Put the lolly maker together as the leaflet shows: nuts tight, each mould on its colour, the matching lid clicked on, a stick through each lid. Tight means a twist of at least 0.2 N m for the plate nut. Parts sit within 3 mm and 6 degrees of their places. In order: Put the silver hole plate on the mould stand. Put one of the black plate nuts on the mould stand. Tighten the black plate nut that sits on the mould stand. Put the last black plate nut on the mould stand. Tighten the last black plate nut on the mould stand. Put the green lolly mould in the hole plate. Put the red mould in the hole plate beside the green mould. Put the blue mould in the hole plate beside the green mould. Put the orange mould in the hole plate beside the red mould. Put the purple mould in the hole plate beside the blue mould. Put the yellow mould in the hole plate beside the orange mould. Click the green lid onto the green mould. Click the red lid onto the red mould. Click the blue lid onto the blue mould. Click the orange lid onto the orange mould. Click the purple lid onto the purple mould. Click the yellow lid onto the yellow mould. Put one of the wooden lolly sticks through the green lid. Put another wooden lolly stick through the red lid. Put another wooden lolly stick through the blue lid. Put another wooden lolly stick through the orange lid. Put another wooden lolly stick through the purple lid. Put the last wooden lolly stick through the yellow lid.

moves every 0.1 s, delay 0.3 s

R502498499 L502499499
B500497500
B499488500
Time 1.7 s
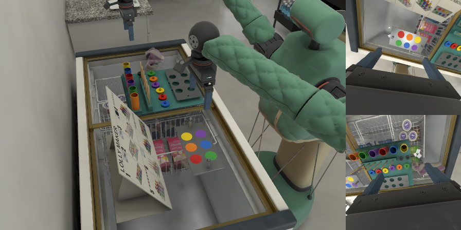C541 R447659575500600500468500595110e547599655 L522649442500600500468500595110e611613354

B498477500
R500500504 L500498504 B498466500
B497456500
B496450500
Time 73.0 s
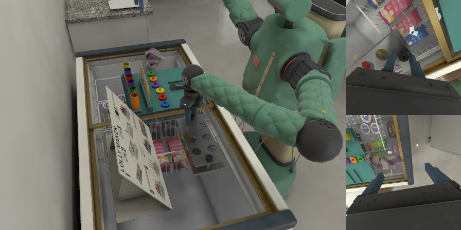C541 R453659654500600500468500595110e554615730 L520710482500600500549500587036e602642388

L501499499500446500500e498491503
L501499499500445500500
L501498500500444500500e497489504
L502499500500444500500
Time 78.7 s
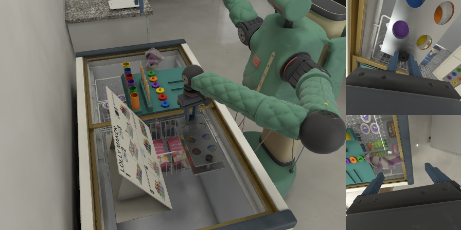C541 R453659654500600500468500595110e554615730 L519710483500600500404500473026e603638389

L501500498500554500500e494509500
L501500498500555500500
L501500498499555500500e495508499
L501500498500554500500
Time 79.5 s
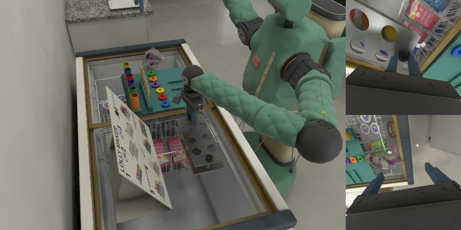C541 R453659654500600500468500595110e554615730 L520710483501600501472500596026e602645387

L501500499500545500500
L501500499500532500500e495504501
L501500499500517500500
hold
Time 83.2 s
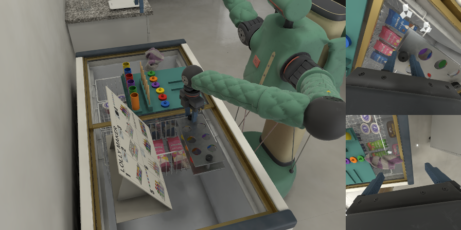C541 R453659654500600500468500595110e554615730 L519711482500600500571500429036e604625393

L501498499500444500500e496485509
L501499499500449500500
L501499499500459500500
L502499500500474500500
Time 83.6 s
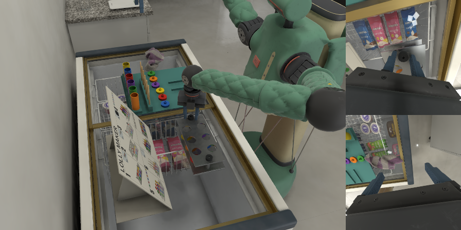C541 R453659654500600500468500595110e554615730 L519711482500600500600500503036e605619396

L502498499500489500500
hold
L501499499
L501499500500500500500
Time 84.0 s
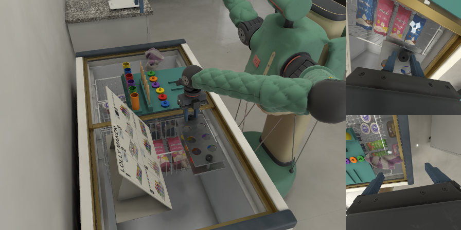C541 R453659654500600500468500595110e554615730 L520710482500600500590500543036e605616398

hold
hold
L501499499500500500464
hold
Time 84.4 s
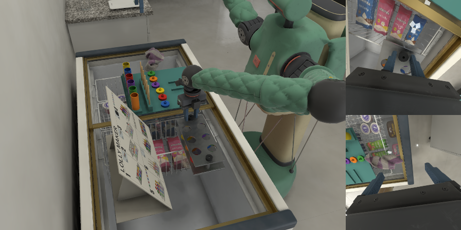C541 R453659654500600500468500595110e554615730 L520710482500600500590500543036e605616398

hold
hold
L501499499500508500500
L501499500500521500500e495505499
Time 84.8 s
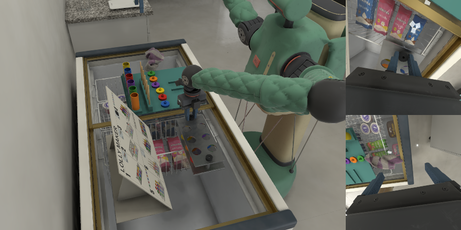C541 R453659654500600500468500595110e554615730 L520710482500600500590500543025e605616398

L501499500500535500500
L501499500500547500500e494514495
L501499500500555500500
L502499500500556500500e494516494
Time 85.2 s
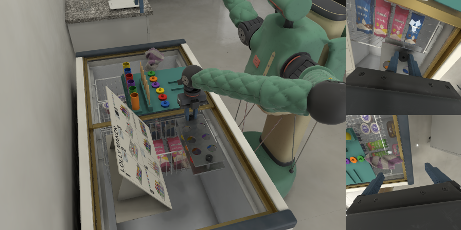C541 R453659654500600500468500595110e554615730 L519710482500600500598500518025e605618397

L502499500500556500500
L502499500500557500500e495514495
L502499499501556500500
L502499499500556500500e495514496
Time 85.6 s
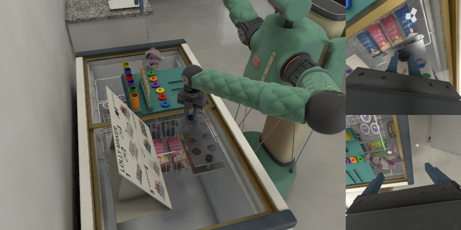C541 R453659654500600500468500595110e554615730 L519711482500600500581500441025e604624394

L502499499500557500500
L502499499500558500500e494513497
L502499499500558500500
L502499499500558500500e494512498
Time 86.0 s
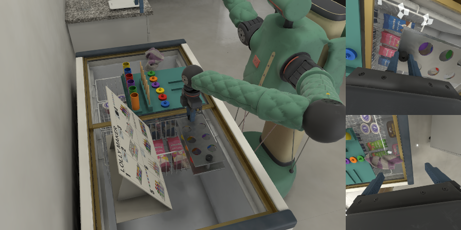C541 R453659654500600500468500595110e554615730 L519711483500600500513500401025e604630391

L502499499500556500500
L502499498500556500500e494512499
L502499498500557500500
L502500498500557500500e494509500
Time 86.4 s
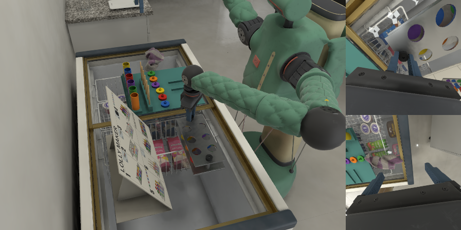C541 R453659654500600500468500595110e554615730 L519711483500600500436500423025e603635390

L502500499500557500500
L502500499499558500500
L502500499500558500500e494511499
L501500499500557500500
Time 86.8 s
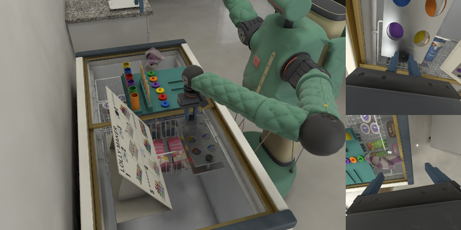C541 R453659654500600500468500595110e554615730 L519711483500600501400500494024e603639389

L502500499500557500500e495509499
L502500499500556500500
L501500499500558500500e495510499
L501500499500557500500
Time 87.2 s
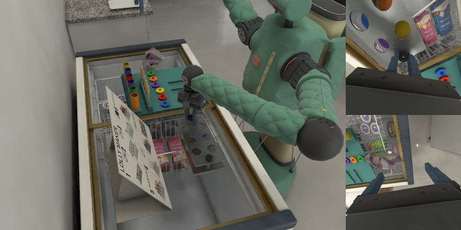C541 R453659654500600500468500595110e554615730 L519711483500600500427500569024e602643388

L501500499500557500500e494510500
L501500499500557500500
L501500499500551500500e495507500
L501500499500539500500
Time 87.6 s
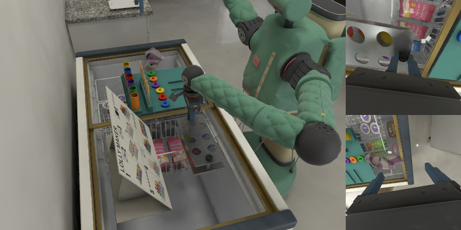C541 R453659654500600500468500595110e554615730 L519711483500600500501500600024e601647387

L501500499500526500500
hold
L501500499500503500500
hold
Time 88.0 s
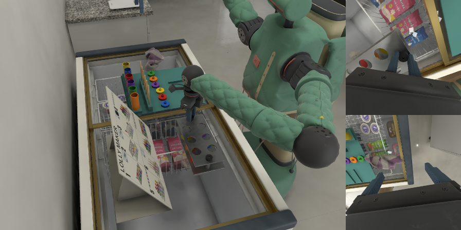C541 R453659654500600500468500595110e554615730 L519711483500600500556500583024e601649386

hold
L501500499500500500512
hold
hold
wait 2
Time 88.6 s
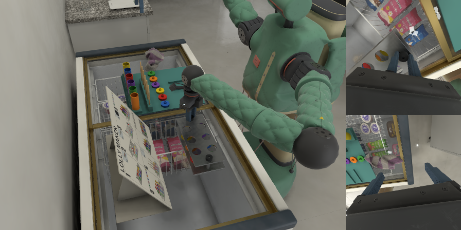C541 R453659654500600500468500595110e554615730 L519711483500600500559500581024e601649386

L502498500
L502498500500492500500
L501499499500480500500e497497502
L501499499500466500500
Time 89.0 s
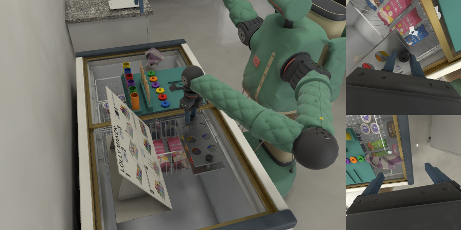C541 R453659654500600500468500595110e554615730 L519711482500600500559500581036e601649386

L501499499500453501500e498493503
L502499500500446501500
L501498500500445500500e497492503
L501498500500443500500
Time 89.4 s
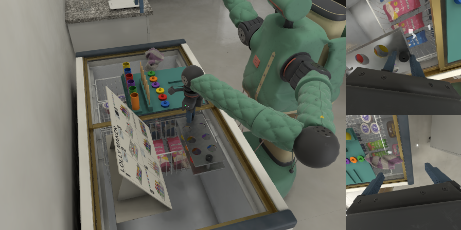C541 R453659654500600500468500595110e554615730 L519711482500600500518500598036e601647387

L501498499500443500500e498492503
L502499499500444500500
L501499499500445500500e498491503
L501499500500444500500
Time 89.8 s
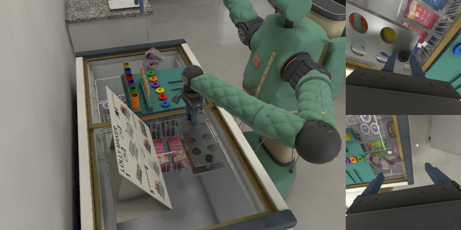C541 R453659654500600500468500595110e554615730 L519711483500600500450500586036e601644387

L501498500500443501500e498491503
L502499499500445501500
L501499499500444500500e498492503
L501499500501444500500
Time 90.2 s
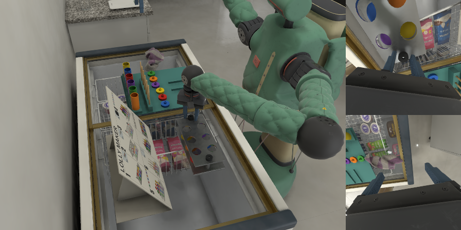C541 R453659654500600500468500595110e554615730 L519711482500600500403500525036e602641388

L501499500500445500500e497491504
L501498500500445500500e497488505
L501498500500444500500
L501499499500443500500e497490505
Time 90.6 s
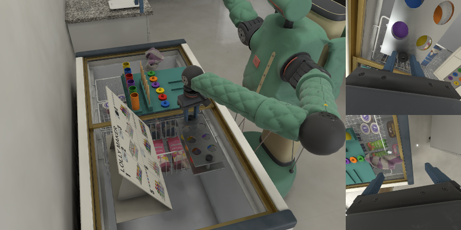C541 R453659654500600500468500595110e554615730 L520711482500600500415500447036e603637389

L502499499500444500500
L501498499500445500500e497489506
L501499499500444500500
L501499500500444500500e496488507
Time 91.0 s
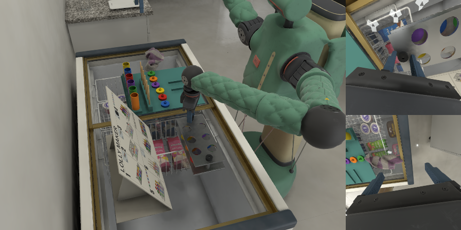C541 R453659654500600500468500595110e554615730 L519711482500600500480500402036e603633390

L502499500500443500500
L501498500499444500500e496486507
L501499499499444500500
L501498499500445500500e497486508
